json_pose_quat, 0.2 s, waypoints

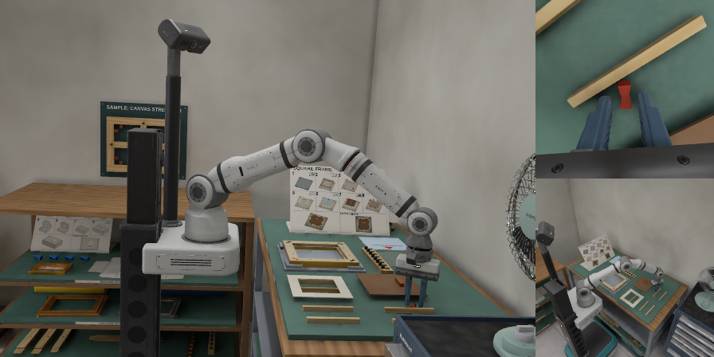R 645 -367 37, 0 -1 -100, -88 47 0, 25. Base. Camera 115 -1639 567, 8 98 -16, 100 -8 5
{"arm": {"position": [0.645, -0.367, 0.037], "rotation": [0.001, 0.514, -0.858, 0.003], "gripper": 0.025}, "base": [0.000, 0.000, 0.000]}

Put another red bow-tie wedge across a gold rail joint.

{"arm": {"position": [0.644, -0.366, 0.033], "rotation": [0.000, 0.513, -0.858, 0.004], "gripper": 0.000}}
